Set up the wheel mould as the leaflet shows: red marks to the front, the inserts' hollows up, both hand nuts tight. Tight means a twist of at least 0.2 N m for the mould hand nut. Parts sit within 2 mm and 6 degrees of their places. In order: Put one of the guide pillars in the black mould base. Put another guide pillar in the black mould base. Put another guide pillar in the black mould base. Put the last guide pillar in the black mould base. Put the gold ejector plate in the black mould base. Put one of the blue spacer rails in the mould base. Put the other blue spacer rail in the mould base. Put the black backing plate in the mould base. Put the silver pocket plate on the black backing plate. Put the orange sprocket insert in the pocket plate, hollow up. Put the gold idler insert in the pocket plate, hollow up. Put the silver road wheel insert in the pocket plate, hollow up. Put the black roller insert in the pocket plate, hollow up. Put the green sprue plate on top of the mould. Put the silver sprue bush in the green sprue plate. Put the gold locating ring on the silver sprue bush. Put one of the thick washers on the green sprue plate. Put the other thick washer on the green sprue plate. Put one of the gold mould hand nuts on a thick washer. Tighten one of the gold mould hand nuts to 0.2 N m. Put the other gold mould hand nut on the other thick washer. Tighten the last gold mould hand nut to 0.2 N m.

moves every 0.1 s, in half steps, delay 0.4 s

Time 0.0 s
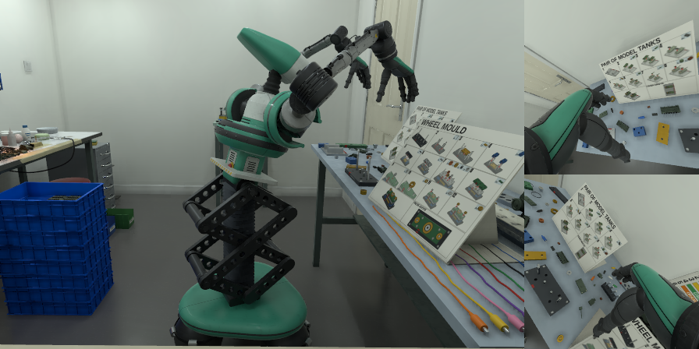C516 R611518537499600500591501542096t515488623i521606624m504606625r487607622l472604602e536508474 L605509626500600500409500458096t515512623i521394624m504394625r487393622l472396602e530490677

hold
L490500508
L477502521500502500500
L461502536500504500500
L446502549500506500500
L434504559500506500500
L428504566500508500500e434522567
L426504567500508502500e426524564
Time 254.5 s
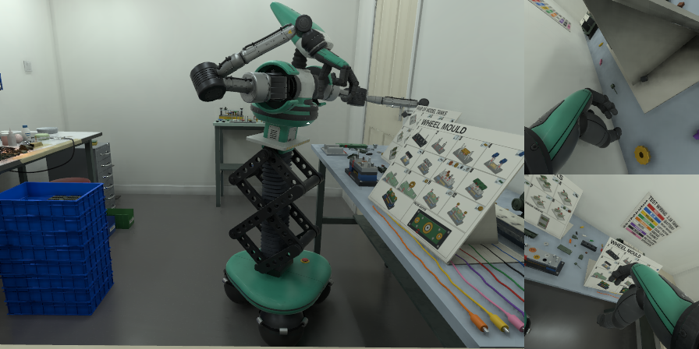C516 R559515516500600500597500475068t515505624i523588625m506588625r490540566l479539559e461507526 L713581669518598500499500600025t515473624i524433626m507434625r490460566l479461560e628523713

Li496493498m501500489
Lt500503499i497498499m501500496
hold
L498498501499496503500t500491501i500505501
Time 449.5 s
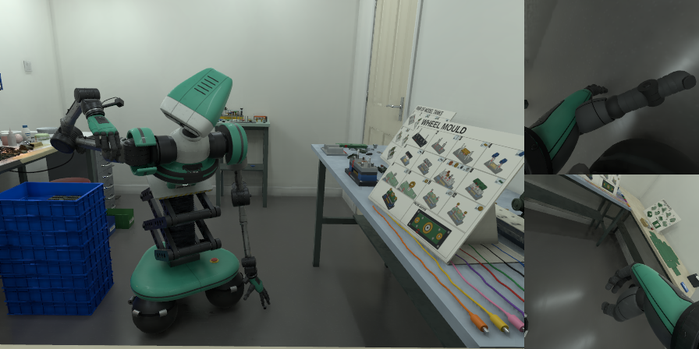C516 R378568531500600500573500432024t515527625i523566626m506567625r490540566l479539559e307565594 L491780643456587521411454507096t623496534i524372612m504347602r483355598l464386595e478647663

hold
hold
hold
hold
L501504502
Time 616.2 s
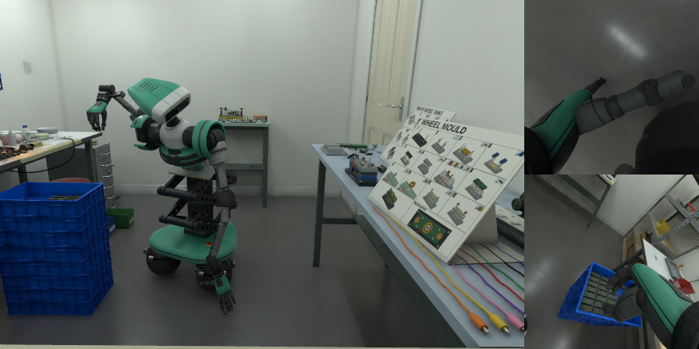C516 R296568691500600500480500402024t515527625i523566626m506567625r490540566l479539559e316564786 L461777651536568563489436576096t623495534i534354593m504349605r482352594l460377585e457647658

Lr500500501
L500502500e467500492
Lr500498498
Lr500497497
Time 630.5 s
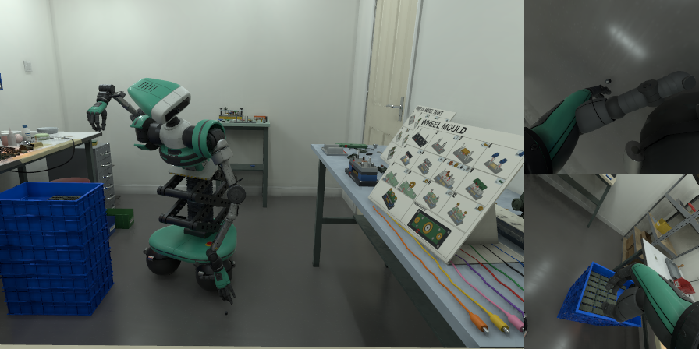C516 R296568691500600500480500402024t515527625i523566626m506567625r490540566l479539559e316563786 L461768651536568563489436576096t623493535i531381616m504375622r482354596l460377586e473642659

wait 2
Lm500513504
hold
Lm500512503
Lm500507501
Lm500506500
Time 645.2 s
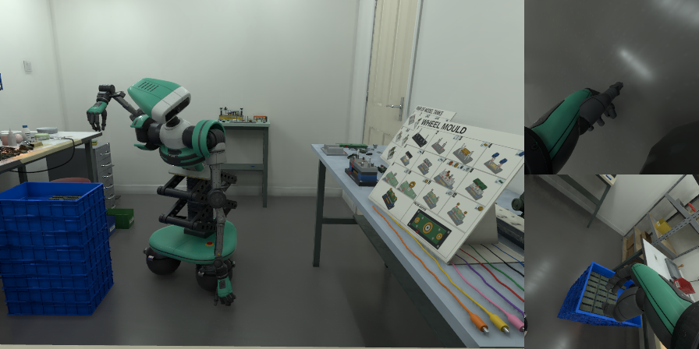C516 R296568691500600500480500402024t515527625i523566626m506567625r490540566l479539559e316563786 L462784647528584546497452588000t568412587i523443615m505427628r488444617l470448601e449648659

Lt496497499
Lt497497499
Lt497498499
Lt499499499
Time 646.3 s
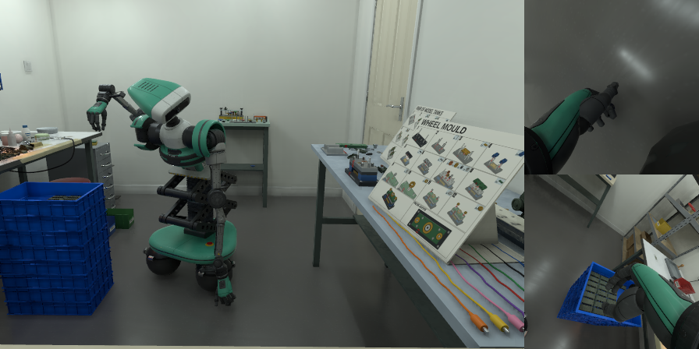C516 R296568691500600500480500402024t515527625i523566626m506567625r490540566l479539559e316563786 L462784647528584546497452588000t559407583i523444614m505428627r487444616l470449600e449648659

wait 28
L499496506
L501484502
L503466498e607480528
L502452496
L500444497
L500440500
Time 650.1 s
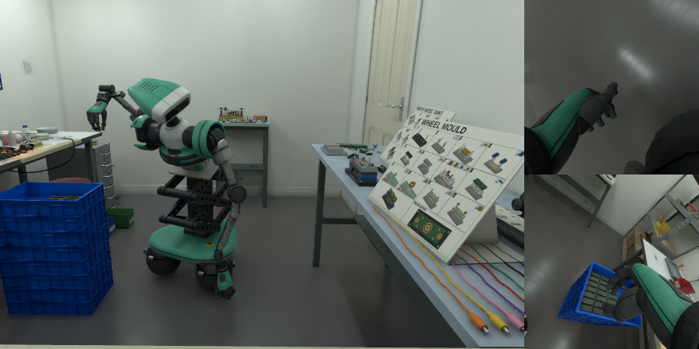C516 R296568691500600500480500402024t515527625i523566626m506567625r490540566l479539559e316564786 L462771647529584546497453588000t560407583i523444614m505428627r487444616l470449600e478641665

L500488500
L500496500
hold
hold
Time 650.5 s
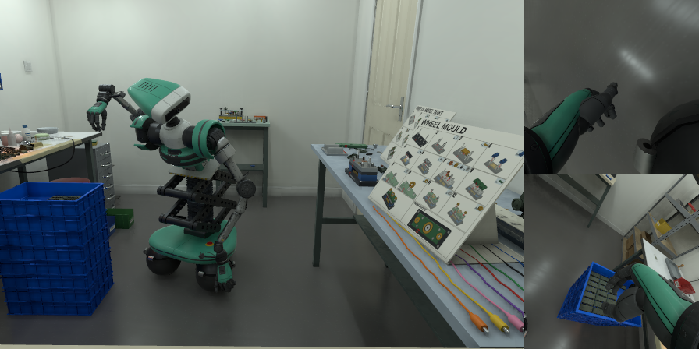C516 R296568691500600500480500402024t515527625i523566626m506567625r490540566l479539559e316564786 L462762647528584546497453588000t560407583i523444614m505428627r487444616l470449600e486636665

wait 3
R501496502 L499496498
R501486502e495490504 L498488497e497490510
R501476502498500501500e492480506 L499478496498500501500e491482519
R501468504e493466510 L499470496e488472521
R501464504e493456510 L499464498e487466519
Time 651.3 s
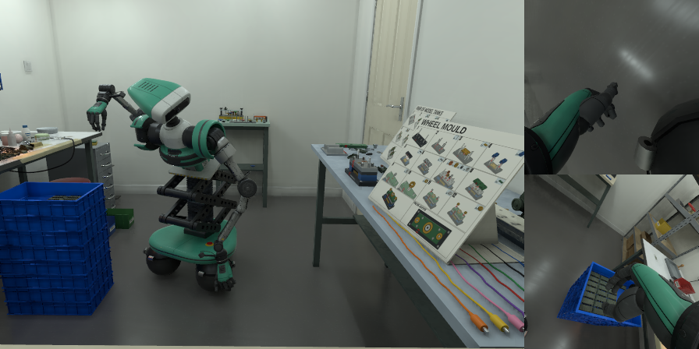C516 R296568691500600500480500402024t515527625i523566626m506567625r490540566l479539559e316564786 L462762647528584546497452588000t560407583i523444614m505428627r487444616l470449600e487636665

R501456502e490448510 L499456498e490460520
R501448502e489446508 L499448498e495454521
R501448502498500501500e489446508 L500448500e497454520
R500454500e491448509 L500454500e492456516
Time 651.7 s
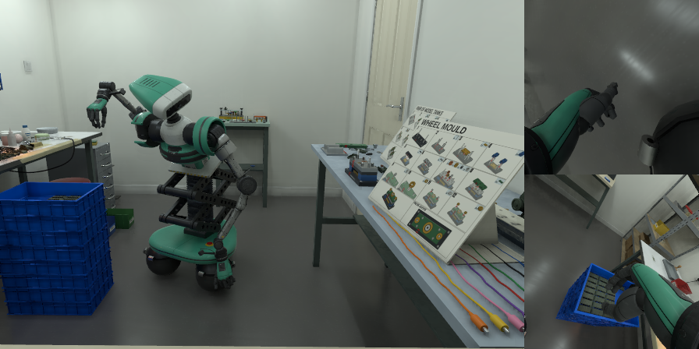C516 R297562692499600499480499402024t515527625i523566626m506567625r490540566l479539559e314557787 L462756646528585546498453588000t560407583i523444614m505428627r487444616l470449600e485630669

R500460500e494448509 L498460501e487460512
R500460500e494448509 L501460502e487460512
R500458500e494446509 L500458500e488458511
R500460500e495446511 L500460500498500501500e487458509
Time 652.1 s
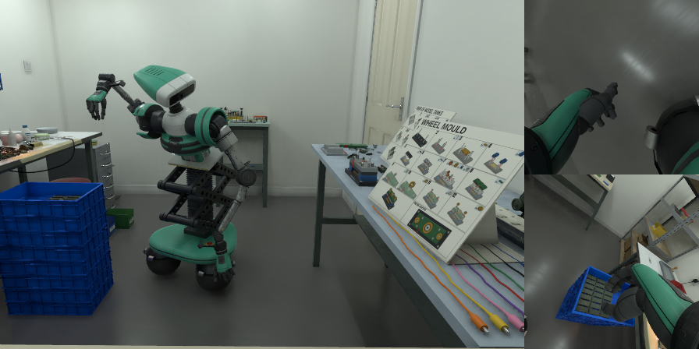C516 R297551692499600498480498402024t515527625i523566626m506567625r490540566l479539559e312545789 L461745645528585546498453588000t560407583i523444614m505428627r487444616l470449600e484620673

R500460500e494446509 L498460501e487458509
R500460500e496448508 L500460503e484458509
R500456500e496448508 L501458502e486456508
R500454500e495446506 L500456500e489456508
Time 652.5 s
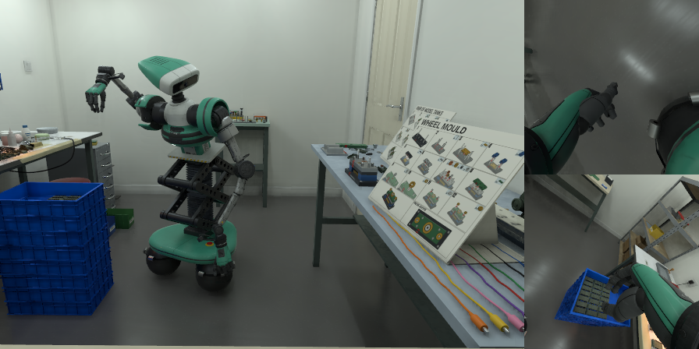C516 R297542692499600498480498402024t515527625i523566626m506567625r490540566l479539559e311533791 L461737645528585545498453588000t560407583i523444614m505428627r487444616l470449600e481611676

R500458500e495448506 L500456500e489458508
R500462500e495450506 L501460502e485458506
R500460500e495448506 L500458503e485458506
R500456500e494448505 L500456500502500499500e487456507
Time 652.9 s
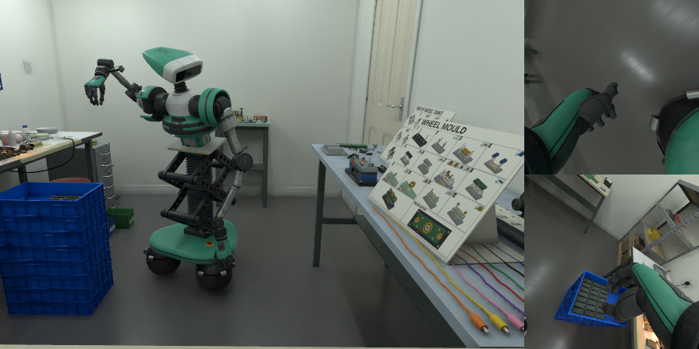C516 R297533692499600498480498402024t515527625i523566626m506567625r490540566l479539559e309522792 L461728645527585545498454589000t560407583i523444614m505428627r487444616l470449600e479602678

R502458499e495450504 L500458503e486458505
R500460500500500500500e495452504 L501460502e486458505
R499460498e494452502 L501458502e489458505
R500458500e494452502 L500458503e489458505
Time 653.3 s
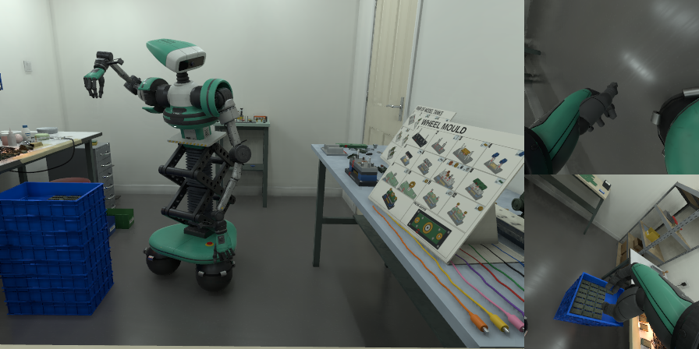C516 R297524692499600498480498402024t515527625i523566626m506567625r490540566l479539559e308511793 L461719645527585545498454589000t560407583i523444614m505428627r487444616l470449600e476592679

R500458500e495452504 L501460502e488458504
R499458498500500500500e496452501 L501458502e489458505
R499458498e496454501 L500458503e491458504
R500460500e497454502 L500460503e488458504
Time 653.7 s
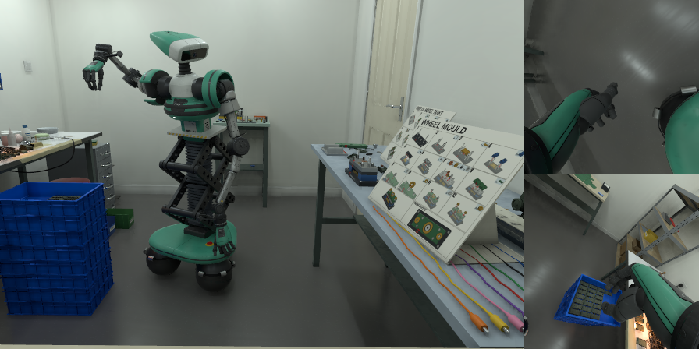C516 R297516692499600499480499402024t515527625i523566626m506567625r490540566l479539559e307500794 L462710646528585546497453588000t560407583i523444614m505428627r487444616l470449600e474583681

R500460500e496454501 L501458502e491458504
R500460497e496454501 L500458503502500499500e490458503
R500462497e496454501 L501462504e486458501
R499468498502500499500e500454503 L500466503e478460496
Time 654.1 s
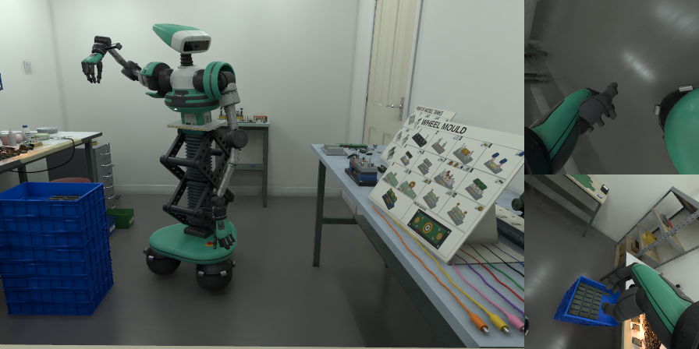C516 R297507692499600499480499402024t515527625i523566626m506567625r490540566l479539559e306490794 L462701646528585546497453588000t560407583i523444614m505428627r487444616l470449600e471574682

R499476498e502456506 L501474502e467460489
R500484500e504470505 L501484502e474474492
R500492500e502486503 L501492502e490490500
hold
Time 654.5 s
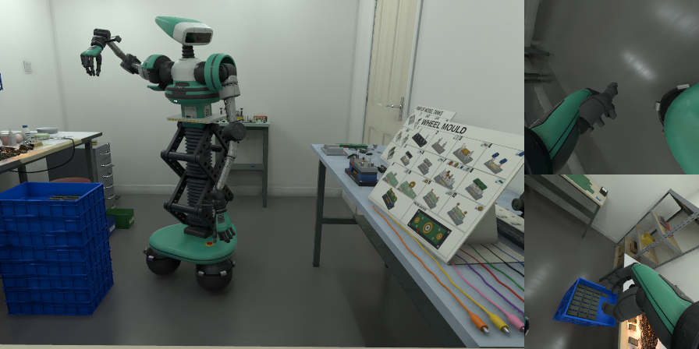C516 R297498692500600499480499402024t515527625i523566626m506567625r490540566l479539559e305480795 L462692647528584546497453588000t560407583i523444614m505428627r487444616l470449600e468565682

hold
hold
L500498500
hold
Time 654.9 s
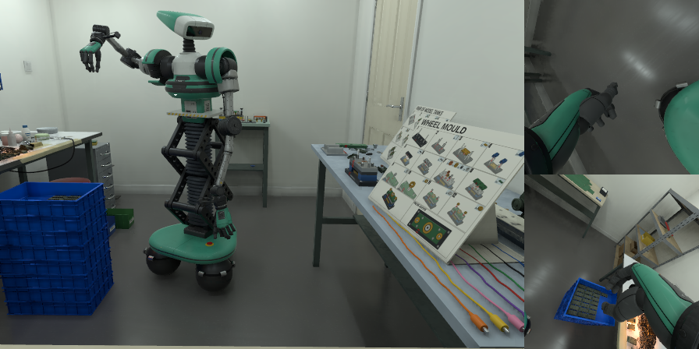C516 R296496691500600500480500402024t515527625i523566626m506567625r490540566l479539559e305476795 L462690647528584546497453588000t560407583i523444614m505428627r487444616l470449600e464561681

B503501506
B509505520
B517510537
B524513551
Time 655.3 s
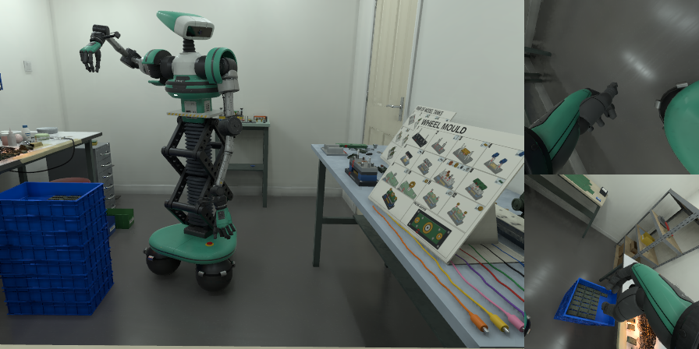C516 R296496691500600500480500402024t515527625i523566626m506567625r490540566l479539559e305476795 L462690647528584546497453588000t560407583i523444614m505428627r487444616l470449600e465561681

B529516561
B531517565
B530517564
B526515557
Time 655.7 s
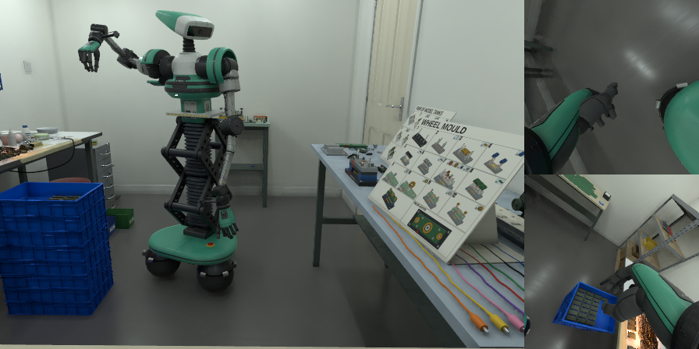C516 R300496678500600499488499401024t515527625i523566626m506567625r490540566l479539559e300476777 L469689646525584548490453588000t560407583i523444614m505428627r487444616l470449600e470561679

B521512546
B514507530
L498498501500500500500 B507503514
B507501513
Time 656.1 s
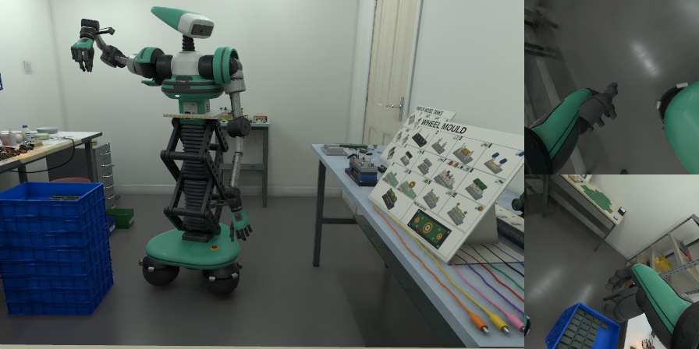C516 R313496641500600500507500400024t515527625i523566626m506567625r490540566l479539559e294476741 L485690643515584552474453584000t560407583i523444614m505428627r487444616l470449600e479561676

B514501526
B522503542
B529505555
B534506563
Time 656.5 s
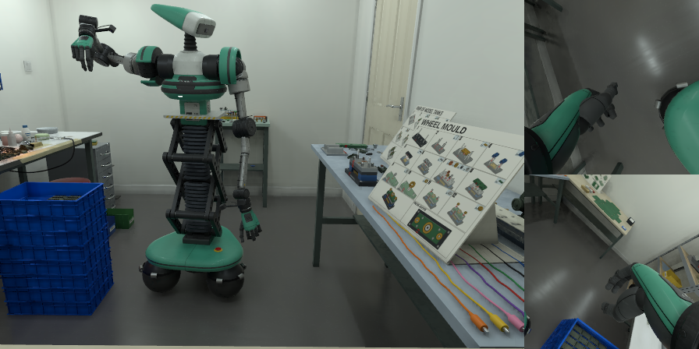C516 R320496628500600500515500401024t515527625i523566626m506567625r490540566l479539559e293476728 L491690643511584553467452582000t560407583i523444614m505428627r487444616l470449600e482561675

R503500495 B535505565
L500498502 B532505562
B527505554
B521503541
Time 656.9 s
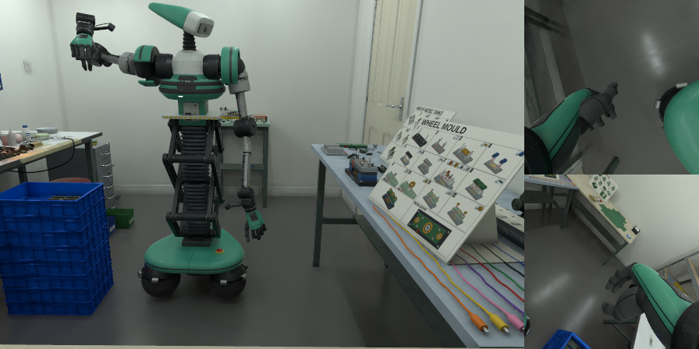C516 R332496606500600499528499404024t515527625i523566626m506567625r490540566l479539559e291476697 L499690644504584554456453576000t560407583i523444614m505428627r487444616l470449600e486561674

B513501524
B507500512
B508499516
B516496531
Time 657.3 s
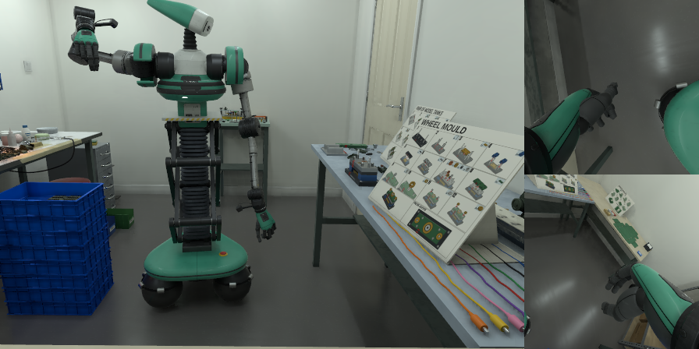C516 R351496579500600500544500410024t515527625i523566626m506567625r490540566l479539559e295476665 L509690646494584554444452568000t560407583i523444614m505428627r487444616l470449600e490561674

B525495546
B532494557
B535494564
B535494565
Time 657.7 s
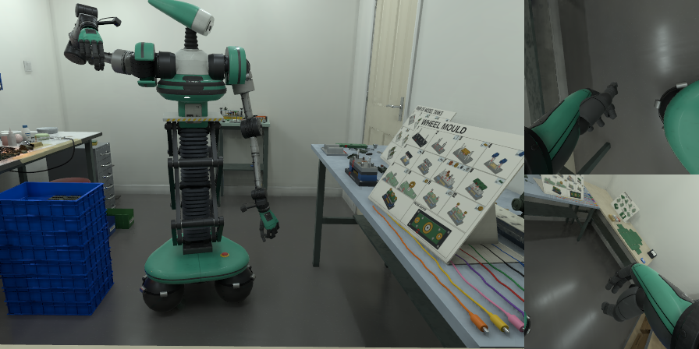C516 R357495573501600499549499413024t515527625i523566626m506567625r490540566l479539559e296476652 L511689647491584553440453565000t560407583i523444614m505428627r487444616l470449600e491561674

B532494559
B526495549
B518496535
B509498517
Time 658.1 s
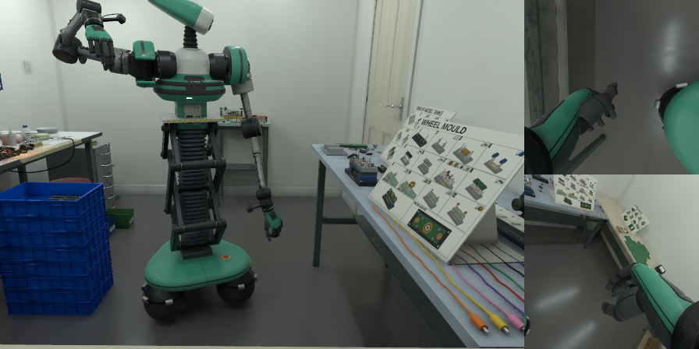C516 R378496547501600500564500423024t515527625i523566626m506567625r490540566l479539559e304476616 L516690649482584551430452553000t560407583i523444614m505428627r487444616l470449600e492561672

hold
hold
hold
hold
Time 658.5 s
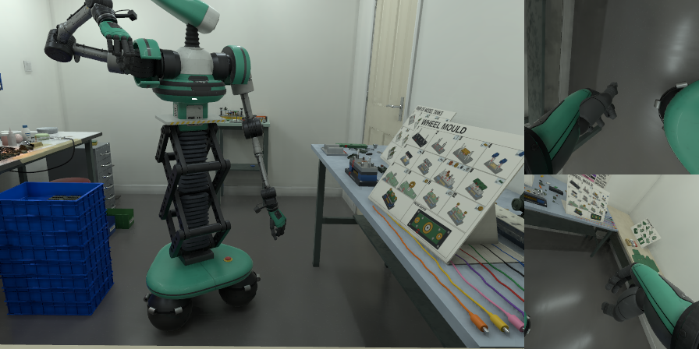C516 R396496533500600500573500432024t515527625i523566626m506567625r490540566l479539559e311476595 L519690652475584548423452543000t560407583i523444614m505428627r487444616l470449600e492561672

hold
hold
hold
L499490502
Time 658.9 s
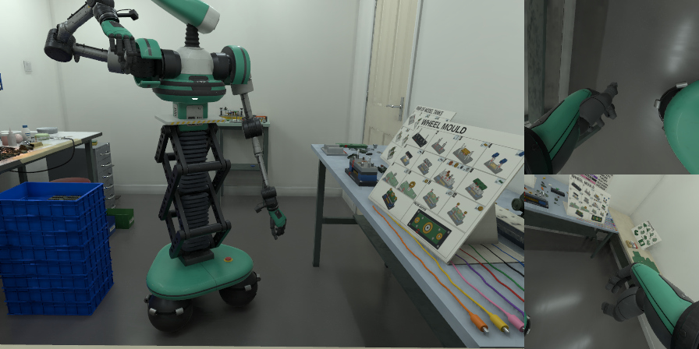C516 R395496534501600500573499432024t515527625i523566626m506567625r490540566l479539559e311476595 L519689652475584548423453543000t560407583i523444614m505428627r487444616l470449600e492561672

L498480499500498500500
L498470499500496500500
L497460497500494500500
L498448499500492500500
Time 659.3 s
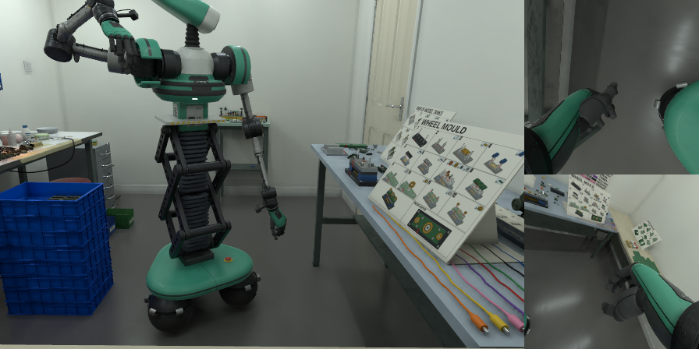C516 R395496534500600500573500432024t515527625i523566626m506567625r490540566l479539559e311476595 L519689652475584548423453543000t560407583i523444614m505428627r487444616l470449600e492562674

L499438497502492501500
L499430497502492501500
L500424496502490501500
L502420494502490501500
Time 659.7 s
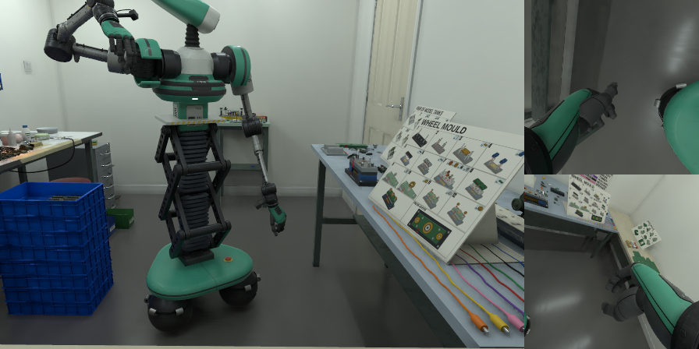C516 R395496534500600500573500432024t515527625i523566626m506567625r490540566l479539559e311476595 L519682652474584547422453541000t560407583i523444614m505428627r487444616l470449600e491561687

L505420493501490503500
L507420494501490503500
L509420493502490501500
L509420493502490501500e514482528
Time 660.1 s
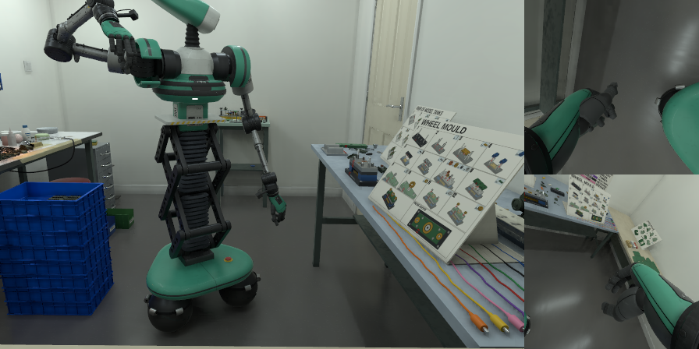C516 R395496534501600500573500432024t515527625i523566626m506567625r490540566l479539559e311476595 L518666651471584546419453535000t560407583i523444614m505428627r487444616l470449600e491557699

L514420493502490501500
L516420492502490501500
L516422492501490503500
L516420492502490501500
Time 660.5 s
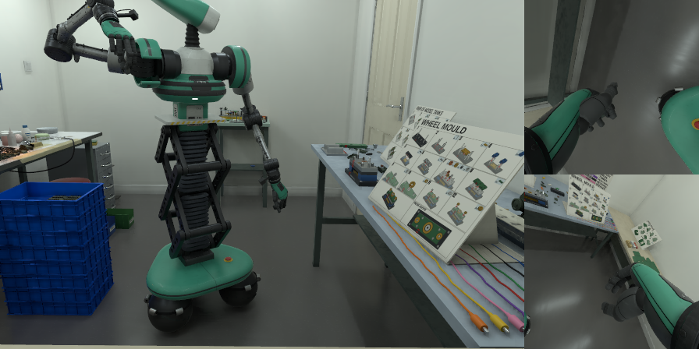C516 R395496534500600500573500432024t515527625i523566626m506567625r490540566l479539559e311476595 L520649649468584544417453529000t560407583i523444614m505428627r487444616l470449600e493553707

L516420494502488501500
L516420494502488501500
L516420494502490501500
L515420495501490503500
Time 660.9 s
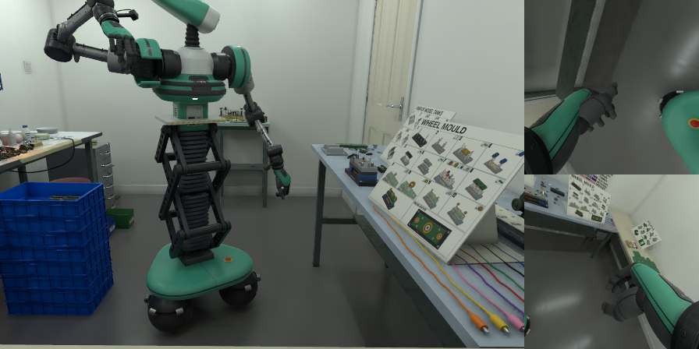C516 R395496534500600500573500432024t515527625i523566626m506567625r490540566l479539559e311476595 L523631648464584542415453523000t560407583i523444614m505428627r487444616l470449600e495550710

L514420497501490503500
L512420496502490501500
L513420495502490501500
L515420495502490501500e522498488
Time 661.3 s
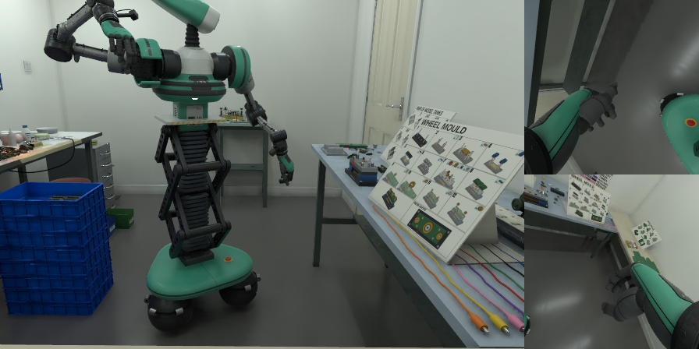C516 R395496534500600500573500432024t515527625i523566626m506567625r490540566l479539559e311476595 L526614646462584539413453516000t560407583i523444614m505428627r487444616l470449600e497549712

L516420494502490501500e533494488
L522422490502490501500e571464497
L527422487502490501500e606428505
L530422484502490501500e611412503
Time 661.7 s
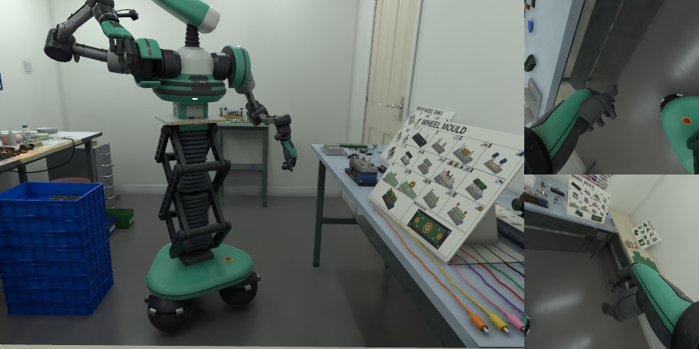C516 R395496534500600500573499432024t515527625i523566626m506567625r490540566l479539559e311476595 L528597645458583536413452509000t560407583i523444614m505428627r487444616l470449600e500548710

L534426482499492502500e594414494
L537428479499494502500e574424488
L542430478e562430482
L550440480e553432481
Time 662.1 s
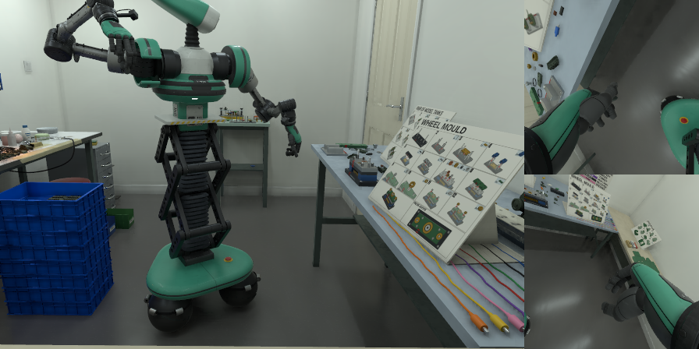C516 R395496534501600500573499432024t515527625i523566626m506567625r490540566l479539559e311476596 L533580643456583534412453502000t560407583i523444614m505428627r487444616l470449600e519536710

L559450479e546432482
L569468481e537438483
L576486484e527454481
L578502489e519472480
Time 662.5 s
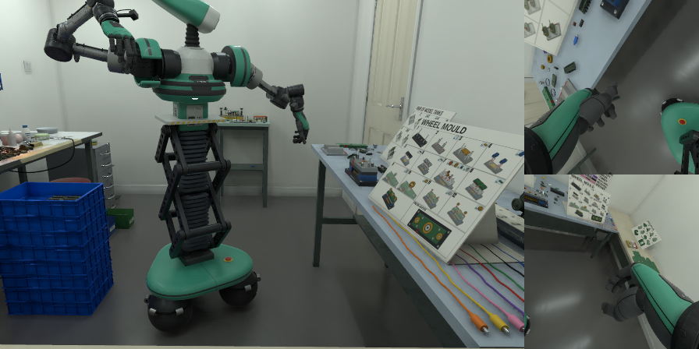C516 R395496534501600500573499432024t515527625i523566626m506567625r490540566l479539559e311476596 L541565639455583533412452499000t560407583i523444614m505428627r487444616l470449600e533520706

L579510492498500499500e510500476
L579516492e506520470
L577518491
L577520491
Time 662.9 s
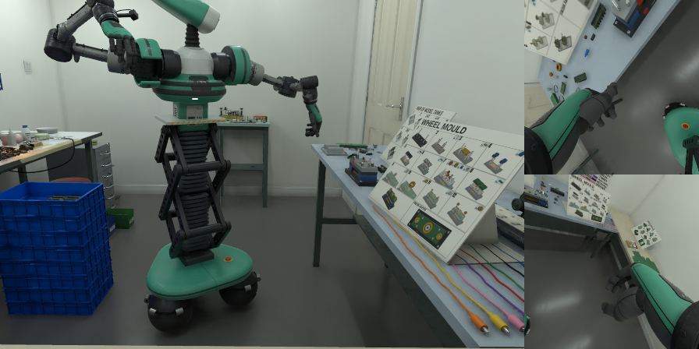C516 R395496534500600500573499432024t515527625i523566626m506567625r490540566l479539559e311476595 L556560635454582533412452499000t560407583i523444614m505428627r487444616l470449600e539510701

L576520490
L567524491
L557530493
L543536496
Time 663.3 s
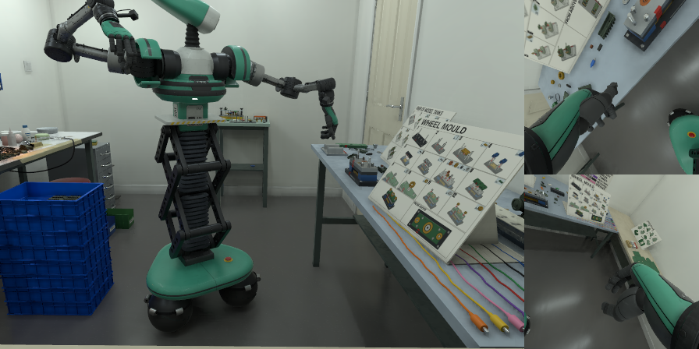C516 R395496534500600500573499432024t515527625i523566626m506567625r490540566l479539559e311476595 L573563633454582533413451499000t560407583i523444614m505428627r487444616l470449600e540515694

L529540497
L518538499
L511534500
L504526500
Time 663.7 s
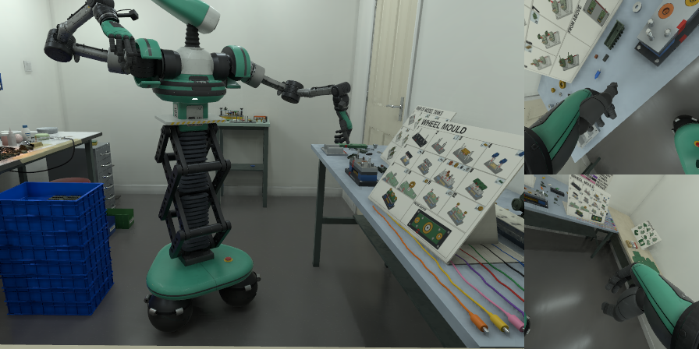C516 R395496534501600500573499432024t515527625i523566626m506567625r490540566l479539559e311476595 L587568631454582532413451499000t560407583i523444614m505428627r487444616l470449600e541519685

L502518501
L502510501
hold
hold
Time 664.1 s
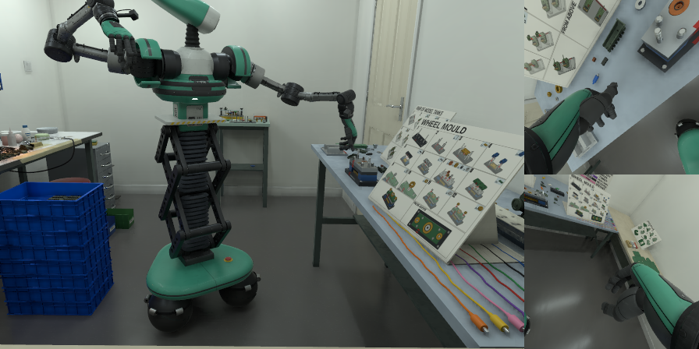C516 R395496534500600500573499432024t515527625i523566626m506567625r490540566l479539559e311476595 L591576631454583533412452499000t560407583i523444614m505428627r487444616l470449600e540521683

hold
hold
hold
hold
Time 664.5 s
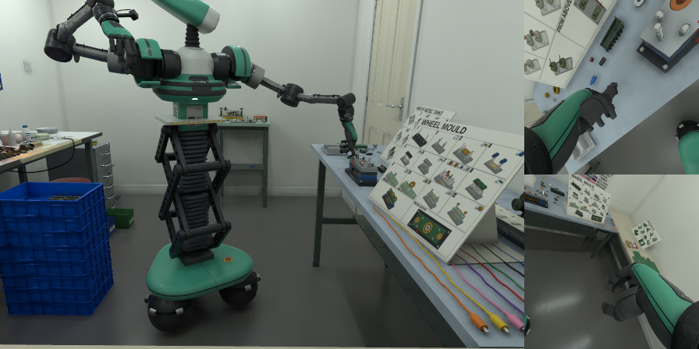C516 R395496534500600500573500432024t515527625i523566626m506567625r490540566l479539559e311476595 L591577631454583533412452499000t560407583i523444614m505428627r487444616l470449600e540521682

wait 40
L502500501499500493500
L504500500498500484500
L506500500497500477500
L508502501494500474500
L508506501493500469500
L509510499494500467500
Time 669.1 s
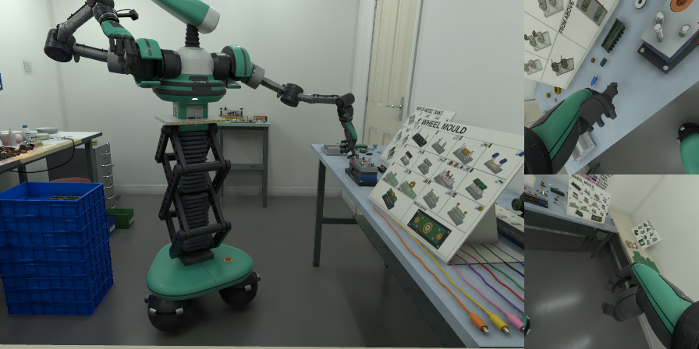C516 R395496534500600500573500432024t515527625i523566626m506567625r490540566l479539559e311476595 L592578631459586532410457499000t560407583i523444614m505428627r487444616l470449600e540521685

L509514499494500467500
L510518502495500465500
L511522500493500465500
L511524500493500465500
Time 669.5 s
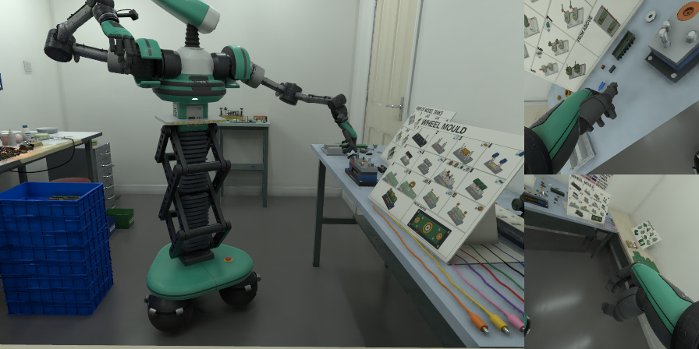C516 R395496534501600500573500432024t515527625i523566626m506567625r490540566l479539559e311476595 L594579630479594528402478501000t560407583i523444614m505428627r487444616l470449600e539520692

L511526500493500465500
L509528499494500467500
L508528501495500470500
L509526499494500472500
